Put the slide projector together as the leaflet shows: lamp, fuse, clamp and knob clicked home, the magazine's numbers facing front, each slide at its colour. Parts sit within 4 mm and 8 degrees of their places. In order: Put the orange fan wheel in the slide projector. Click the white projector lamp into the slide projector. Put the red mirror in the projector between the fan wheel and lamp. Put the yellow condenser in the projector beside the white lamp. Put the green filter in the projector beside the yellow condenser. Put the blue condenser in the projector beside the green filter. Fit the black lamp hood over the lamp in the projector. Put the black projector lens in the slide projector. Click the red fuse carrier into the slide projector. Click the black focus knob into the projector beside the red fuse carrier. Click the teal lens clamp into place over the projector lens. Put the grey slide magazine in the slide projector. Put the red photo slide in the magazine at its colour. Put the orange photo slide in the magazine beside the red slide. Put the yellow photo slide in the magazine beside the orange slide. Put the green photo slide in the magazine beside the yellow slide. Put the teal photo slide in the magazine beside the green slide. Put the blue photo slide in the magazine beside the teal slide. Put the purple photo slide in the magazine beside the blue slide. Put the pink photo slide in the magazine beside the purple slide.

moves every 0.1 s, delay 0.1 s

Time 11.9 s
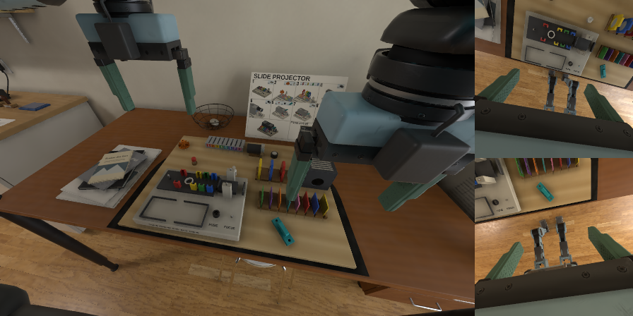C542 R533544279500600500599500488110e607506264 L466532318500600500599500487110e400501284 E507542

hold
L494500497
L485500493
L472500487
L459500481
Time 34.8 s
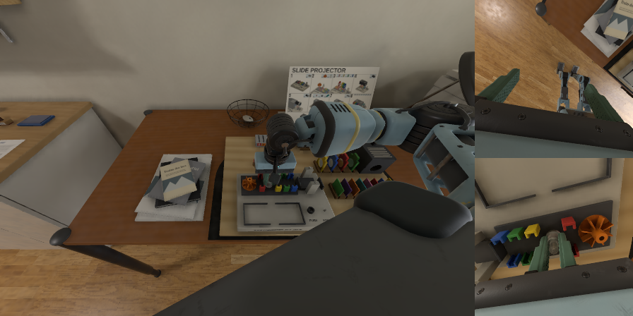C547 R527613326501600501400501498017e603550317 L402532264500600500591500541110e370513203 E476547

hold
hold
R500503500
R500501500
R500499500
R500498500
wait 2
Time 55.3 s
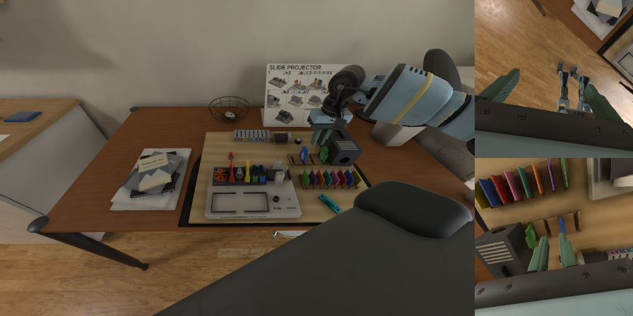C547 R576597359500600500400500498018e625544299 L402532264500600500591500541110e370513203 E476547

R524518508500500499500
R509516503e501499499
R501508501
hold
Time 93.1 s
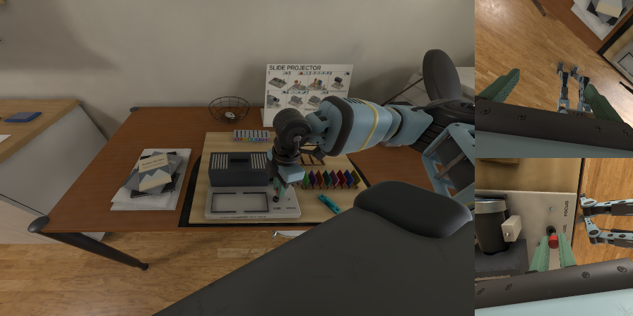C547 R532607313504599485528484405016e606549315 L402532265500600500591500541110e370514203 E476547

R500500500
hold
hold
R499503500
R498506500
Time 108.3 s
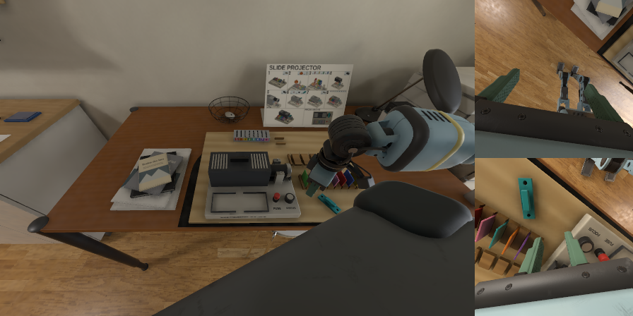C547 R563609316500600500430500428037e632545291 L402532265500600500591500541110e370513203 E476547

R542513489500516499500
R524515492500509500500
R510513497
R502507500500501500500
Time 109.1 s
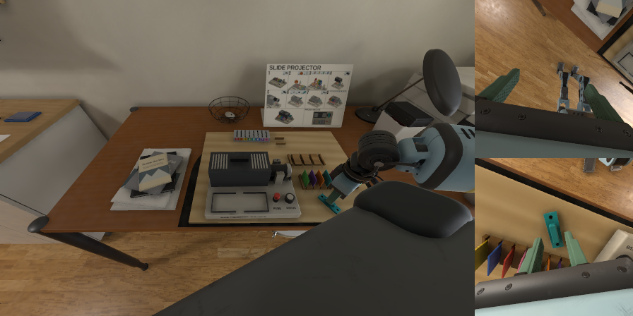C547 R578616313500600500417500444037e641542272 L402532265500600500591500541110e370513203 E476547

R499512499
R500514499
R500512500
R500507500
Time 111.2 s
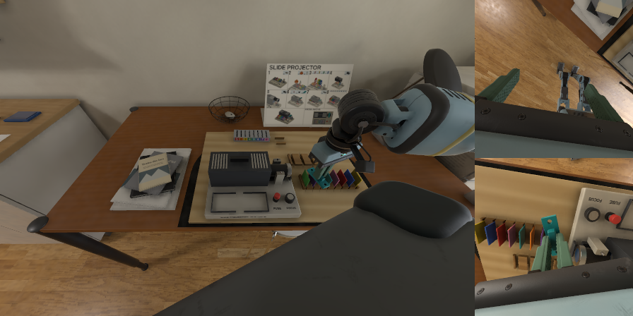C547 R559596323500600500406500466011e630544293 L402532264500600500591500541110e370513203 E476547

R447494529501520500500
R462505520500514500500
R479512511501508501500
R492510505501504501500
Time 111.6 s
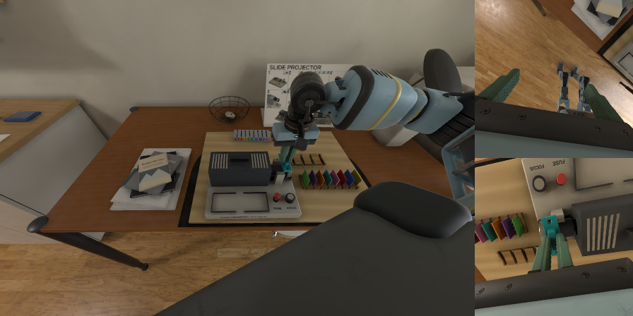C547 R538594335501600499400501494011e611543312 L402532264500600500591500541110e371513203 E476547

hold
hold
hold
R501503500
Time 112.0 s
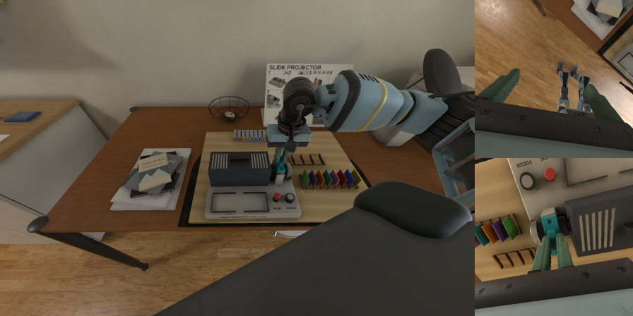C547 R535596336500600500400500498011e609544314 L402532264500600500591500541110e370513203 E476547

R502506500
R502506500
R501504500
R502502500
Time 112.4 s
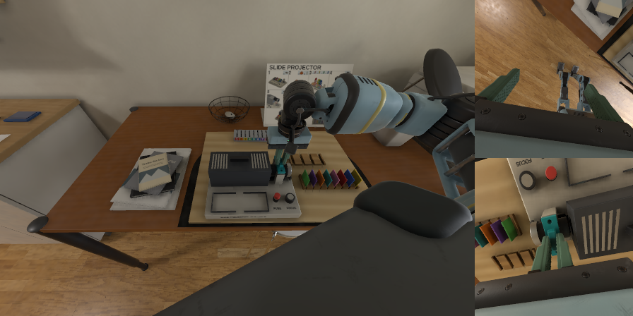C547 R536598336500600500400500498011e609545313 L402532264500600500591500541110e370513203 E476547

R503501500
R502502499
R501504499
R500505500
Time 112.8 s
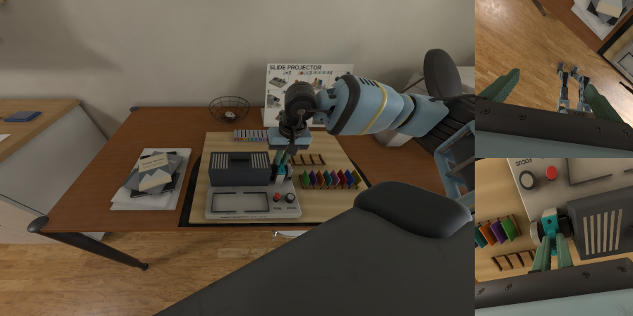C547 R536599336499600501400499498011e610545313 L402532264500600500591500541110e370513203 E476547

R500504500
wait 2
R500506500
R500508500
R500511500
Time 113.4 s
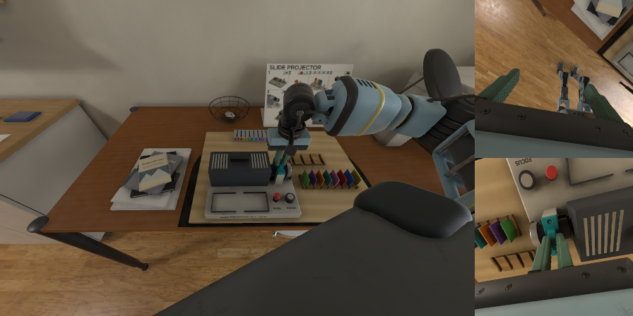C547 R536599336500600501400500498011e610546313 L402532264500600500591500541110e370513203 E476547

R501514499
R501515499
R501514499
R501510499
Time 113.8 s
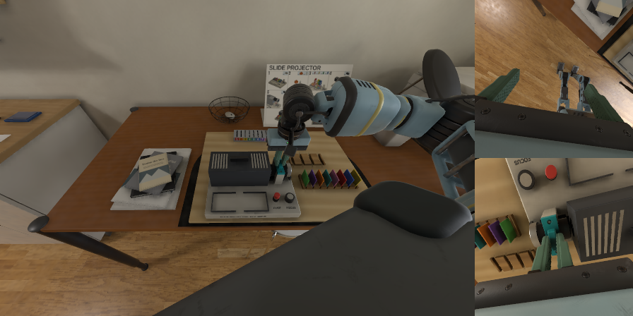C547 R536600337499600501400500498011e610546314 L402532265500600500591500541110e370513204 E476547

R501506499
R501505499
hold
hold
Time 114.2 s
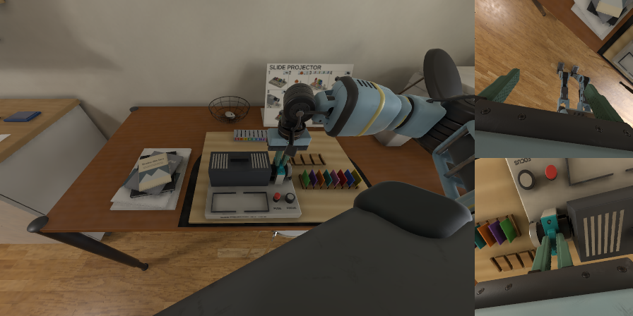C547 R536600336500600501400500498011e610546313 L402532264500600500591500541110e370513203 E476547

hold
R501503500
R500501500
R500499500
hold
R501498500
R501498500499500500500
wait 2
R500498500499500500536
hold
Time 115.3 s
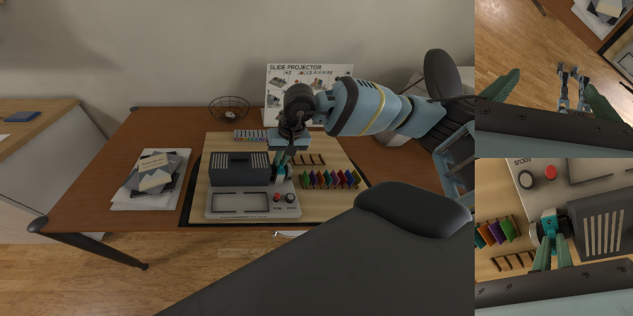C547 R536600336500600501400500498011e610546313 L402532264500600500591500541110e370513203 E476547

hold
hold
hold
hold
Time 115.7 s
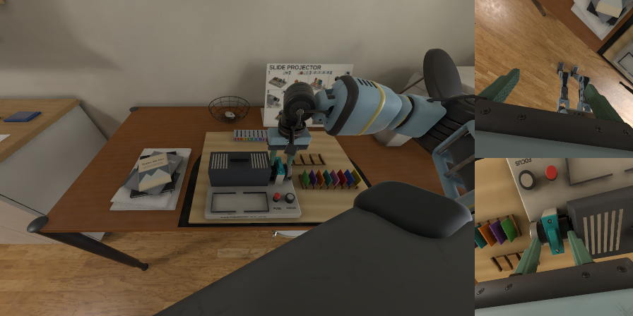C547 R536599336499600500400499498047e610546313 L402532264500600500591500541110e370513203 E476547

R500494500
R500483500
R500472507500495500500
R500465520500486499500e492484505
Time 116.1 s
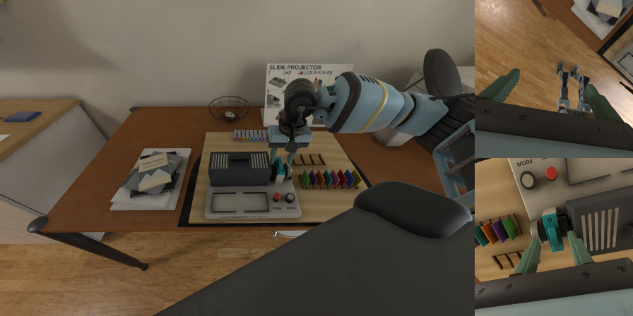C547 R536596336499600500400499498047e610545313 L402532264500600500591500541110e370513203 E476547

R500470535500477499500
R500486547500469499500
R500499554499464499500
R500501556500462500500
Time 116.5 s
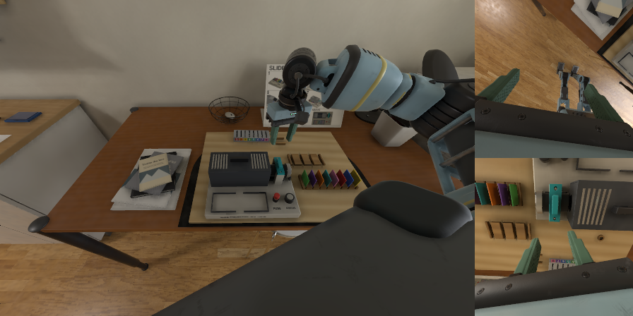C547 R536585351500600500406500466047e604541317 L402532265500600500591500541110e370514203 E476547

R499501556500462500500
R500501553501464499500
R500502550501466500500
R500502547500468500500
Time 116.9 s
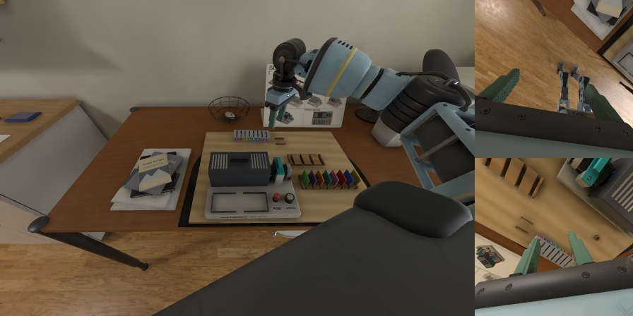C547 R536584374500600499439499421047e591541323 L402532265500600500591500541110e370514203 E476547

R499501539500474499500
R499501529501481500500
R500501516501489500500
hold
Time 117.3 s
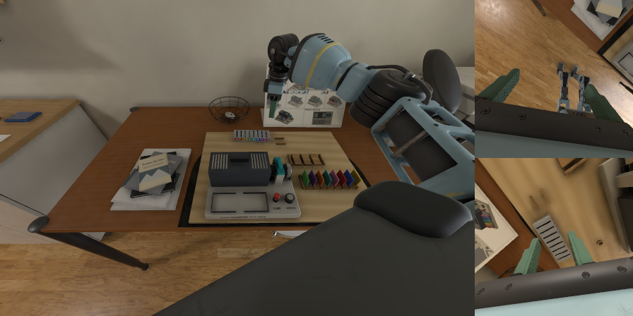C547 R536584391500600499474499403047e576539327 L402532265500600500591500541110e370514203 E476547

R500500501
hold
hold
hold
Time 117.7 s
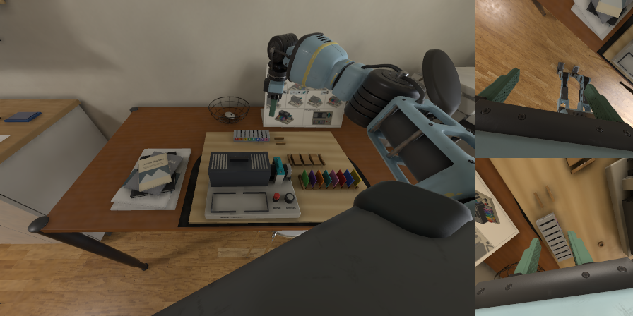C547 R536584393500600500478500403047e574539327 L402532265500600500591500541110e370514203 E476547

B499496506
B497488516
B496480526
B494474534
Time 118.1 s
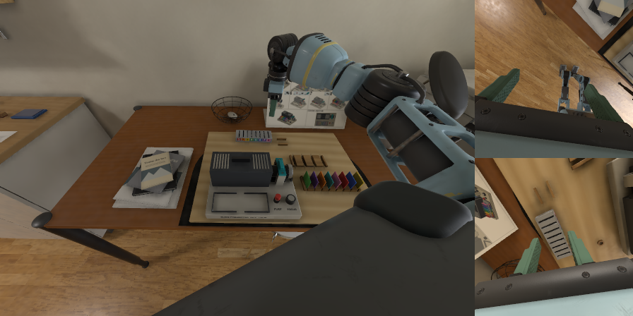C547 R536584393500600500477500403047e575539326 L402533265500600500591500541110e370514205 E476547

B494471538
B494470540
B494472537
B495476531
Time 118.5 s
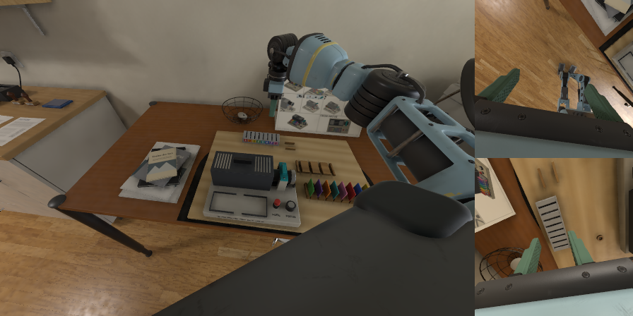C547 R536584393500600500477500403047e574539326 L402532265500600500591500541110e368514205 E476547

B496482523
B498491513
hold
hold
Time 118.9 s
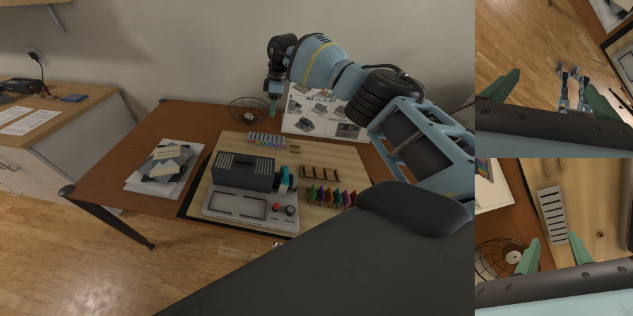C547 R535585393500600500477500403047e573539327 L402532265500600500591500541110e369514203 E476547

hold
hold
hold
hold
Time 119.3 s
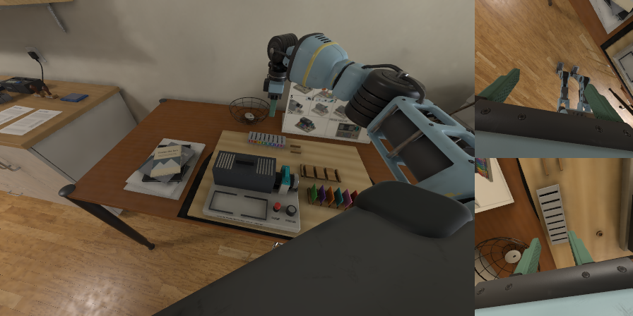C547 R536584393500600500477500403047e574539327 L402532265500600500591500541110e370514203 E476547

hold
R499510500500500500532
R499522500
R499537500
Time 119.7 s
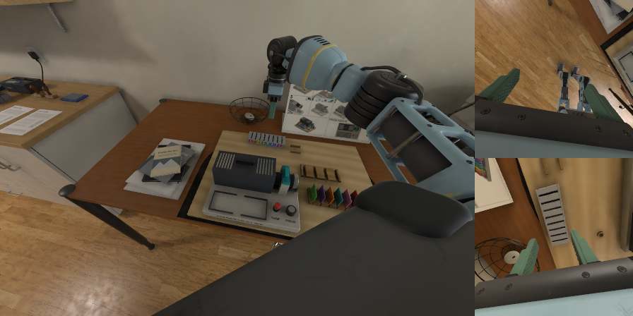C547 R535588393500600500477500403062e574540327 L402532265500600500591500541110e370514203 E476547

R498547500
R498548499500499500500
R498541500
R499531500
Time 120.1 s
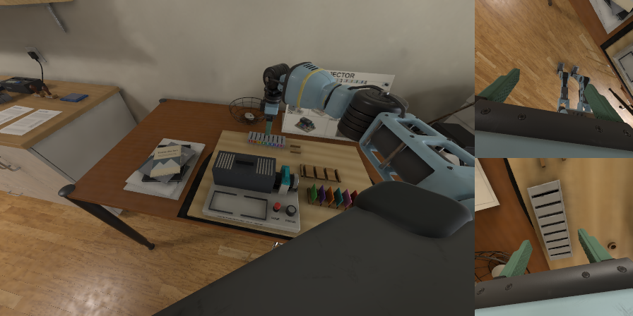C547 R535607393500600500478500402079e574549327 L402532265500600500591500541110e370514203 E476547

R500523499
R500512500
R500504500
hold
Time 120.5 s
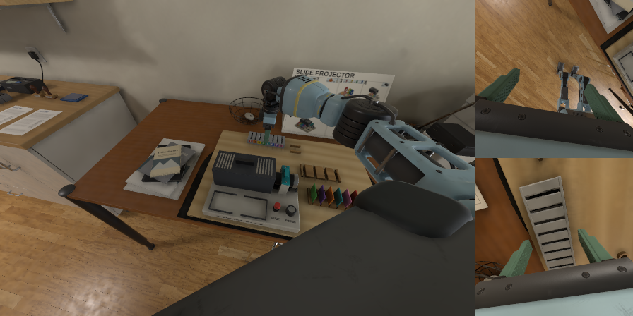C547 R534615393500600500478500402079e573554326 L402532265500600500591500541110e370514203 E476547

hold
R500506500
R500513500
R500516500
R500513500
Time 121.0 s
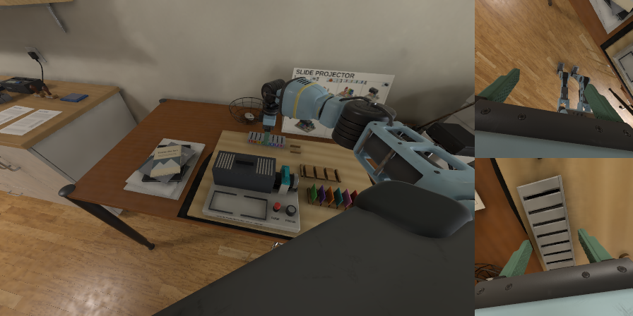C547 R534618393500600500478500402079e572555326 L402532265500600500591500541110e370514203 E476547

R500508500
hold
R500500500
hold
R500500500500500500492
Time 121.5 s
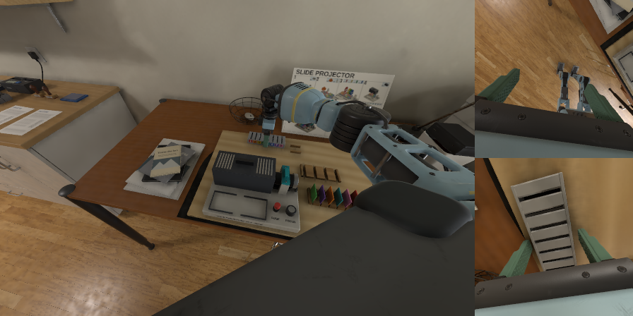C547 R534622393500600500478500402079e571557326 L402532265500600500591500541110e370514203 E476547

hold
R500500500500500500492
hold
R500500500500500500492
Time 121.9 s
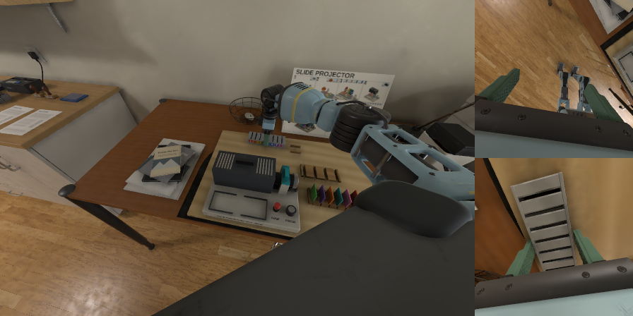C547 R534622393500600500478500402063e571557326 L402532265500600500591500541110e370514203 E476547

hold
R500500500500500500492
hold
R500498500500500500492
R500490498
R498480494
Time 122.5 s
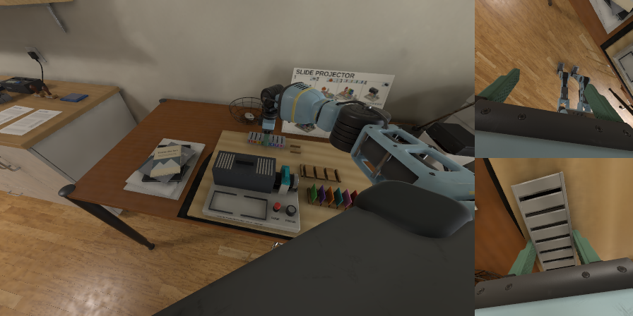C547 R534622393500600500478500402059e571557326 L402532265500600500591500541110e370514203 E476547

R492474482
R487472468500499501500
R485469460
R483467454
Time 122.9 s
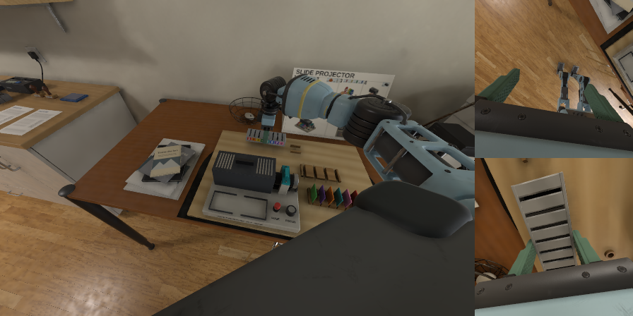C547 R531612385500600500479500402059e580552325 L402532265500600500591500541110e370514203 E476547

R481466452500500500500
R481467451501500499500
R481467452501499499500
R481467451e504484499
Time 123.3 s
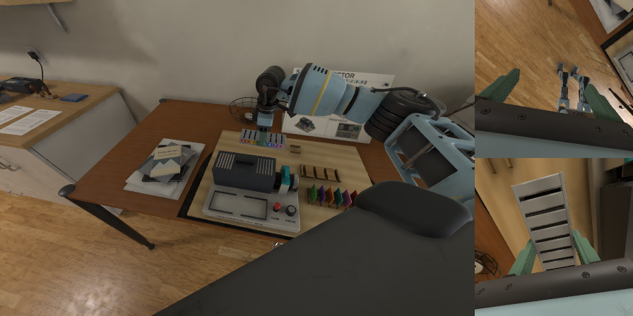C547 R524597365500600502479502402059e589547323 L402532265500600500591500541110e370514203 E476547

R480470450501500500500
R479476448501500499500
R478485446500499499500
R478492444500499499500
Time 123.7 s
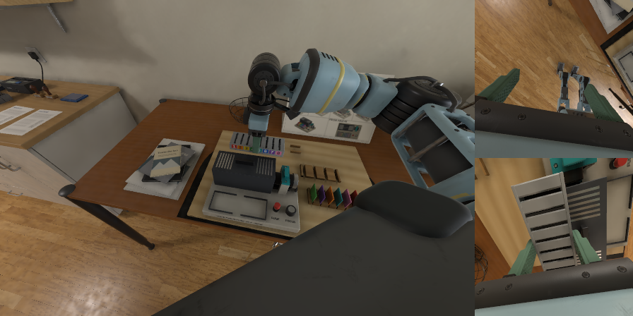C547 R515585343502600504480504402059e589542324 L402532265500600500591500541110e370514203 E476547

R478497443501499499500
R478500444e474495506
R481507451501500500500
R486517464
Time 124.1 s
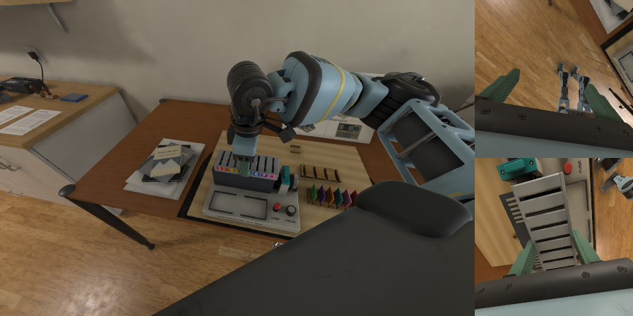C547 R506584318503600506481506402059e579540326 L402532265500600500591500541110e370514203 E476547

R491527478
R496534491
R499537498500499500500
R501537500
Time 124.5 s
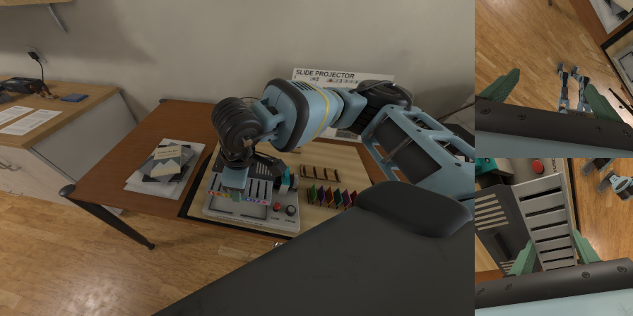C547 R502595308504600506481507402059e573545327 L402533265500600500591500541110e370514203 E476547

R500532500500500500500
R500526500
R500516500
hold
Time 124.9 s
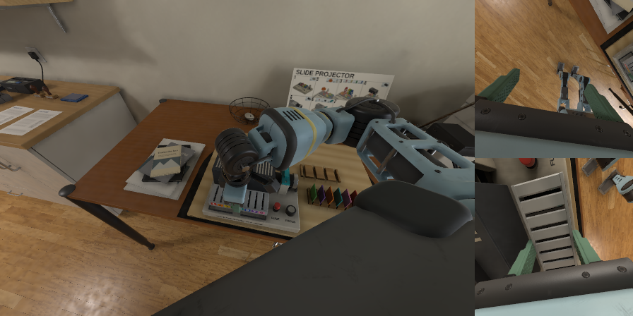C547 R502609308504600507481507402059e573554326 L402533265500600500591500541110e370514203 E476547

hold
hold
hold
R499502501
R499505502499500499500
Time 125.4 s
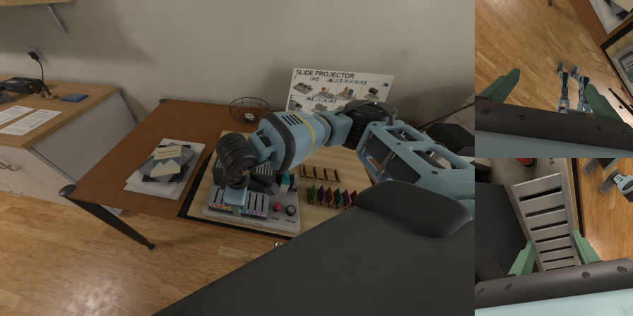C547 R502611308504600507481507402059e573554326 L402533265500600500591500541110e370514203 E476547

R499506501e497499501
R499505500
R497503499
R496502497
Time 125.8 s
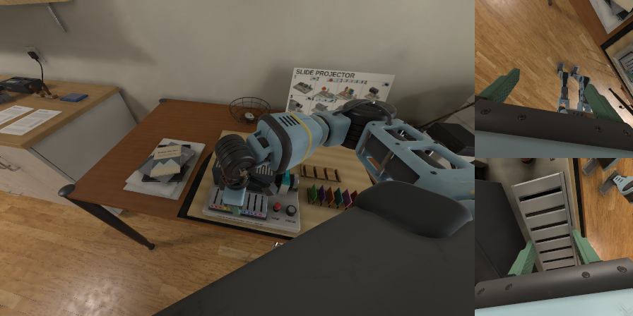C547 R501612308505600506482507402059e573554326 L402532265500600500591500541110e370513203 E476547

R497502498499500501500
R498504499497500502500
R499506500496500503500
R500508500496500504500
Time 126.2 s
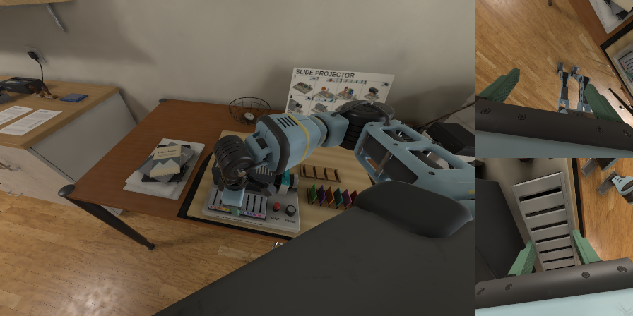C547 R501613308505600504482505402059e572555326 L402532265500600500591500541110e370513203 E476547

hold
R499501500499500501500
hold
hold
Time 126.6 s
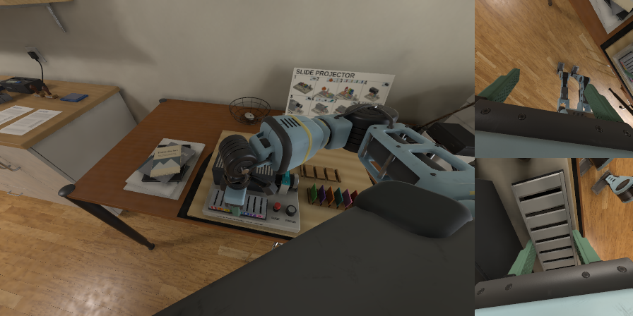C547 R501615308502600500482500402059e575556326 L402532265500600500591500541110e370513203 E476547

R499500500500500501510
R499500500500500501509
hold
hold
R501499500
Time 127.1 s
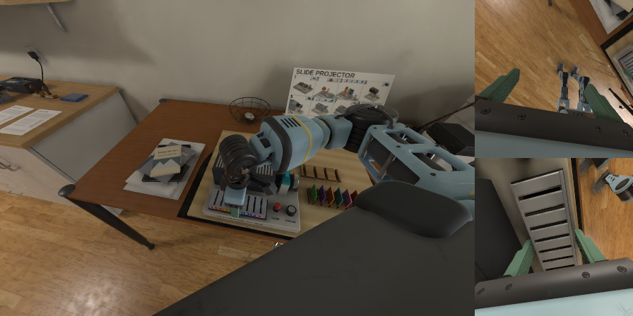C547 R501615308501600500482500402068e575556326 L402532265500600500591500541110e370513203 E476547

R500489500
R500476500
R500459500500500499500
R504448502500499499500
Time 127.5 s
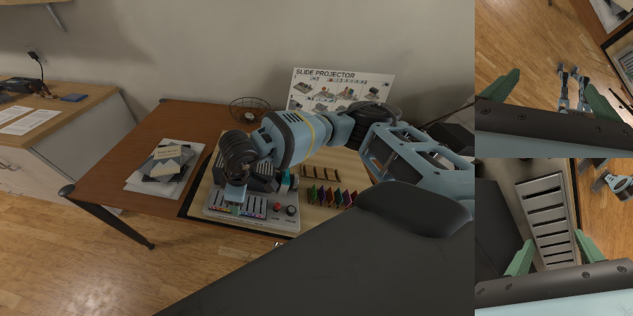C547 R501610308501600500482500402068e575554326 L402532265500600500591500541110e370513203 E476547

R522454505500490500500
R542468508500480500500
R556485510500474500500e559490482
R563496511500471499500e565495474
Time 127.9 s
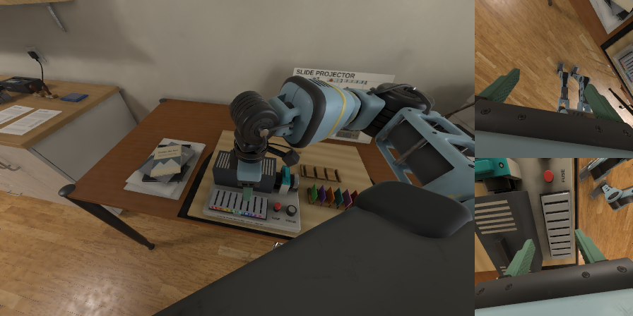C547 R510591310501600500497500400068e585545325 L402532265500600500591500541110e370514203 E476547

R564502511500470499500e566500466
R564504511500470499500e565501458
R563507511500470499500e561500452
R563510509500470499500
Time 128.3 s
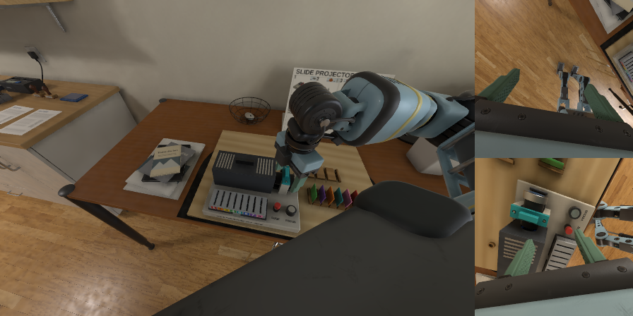C547 R538591315500600500540500408068e614544310 L402532265500600500591500541110e370514203 E476547

R562513505500470499500
R562515500500470499500
R562516496499471499500
R562516493499471499500
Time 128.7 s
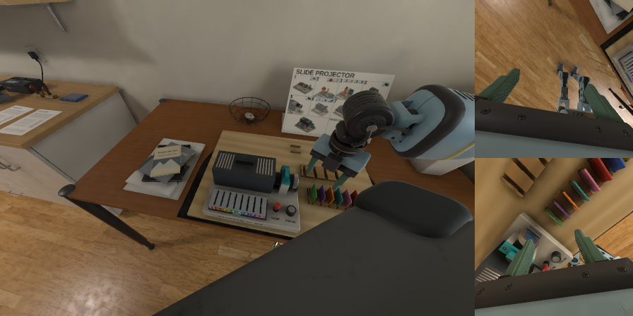C547 R565596317500600501576501435068e636543285 L402532265500600500591500541110e370514203 E476547

R561516493500471499500e520492439
R556516493500473499500e513494447
R538518495499482500500
R520518497499490500500
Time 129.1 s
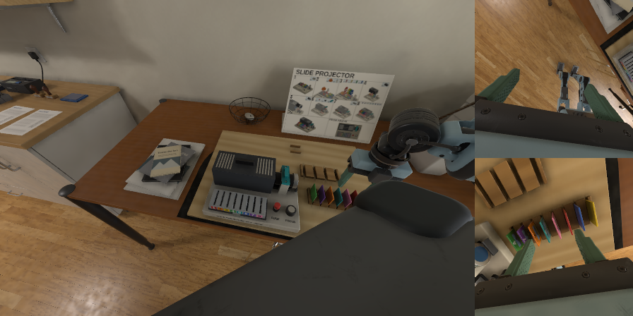C547 R591604314500600501596500472068e645539259 L402532265500600500591500541110e370514203 E476547

R507511499
hold
R500500500
hold
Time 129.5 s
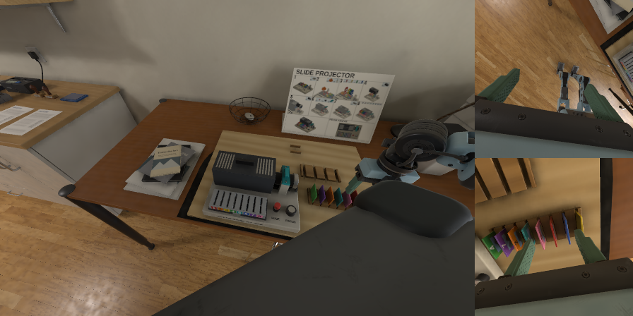C547 R597609313500600500598500480068e645538255 L402532265500600500591500541110e370514203 E476547

R500500500500499500492
hold
R500500500500500500492
R500500500500501500492
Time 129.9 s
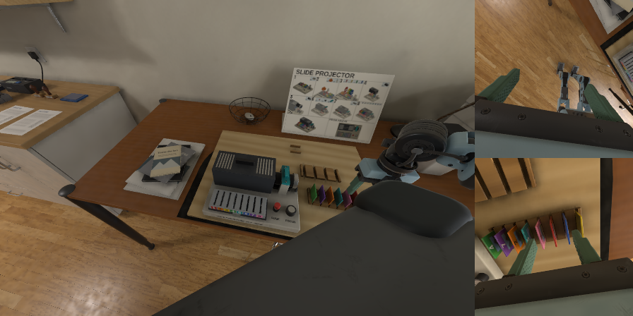C547 R597609313500600500598500481056e645538255 L402532265500600500591500541110e370514203 E476547

R500500500500500500492
R500500500500500500492
R500500500500500500492
R500500500500500500492
